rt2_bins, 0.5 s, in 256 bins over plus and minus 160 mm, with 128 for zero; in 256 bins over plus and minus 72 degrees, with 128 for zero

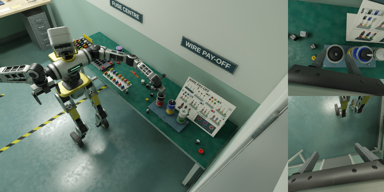R 297 -274 437, 0 0 -100, 0 100 0, 110. L 596 433 188, 7 42 -91, 99 -17 0, 57. Base. Camera 1166 -408 1315, -43 48 -77, 71 71 4

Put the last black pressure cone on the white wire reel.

0 128 128 128 128 128 128 0 62 141 135 128 128 136 116 128 128 128
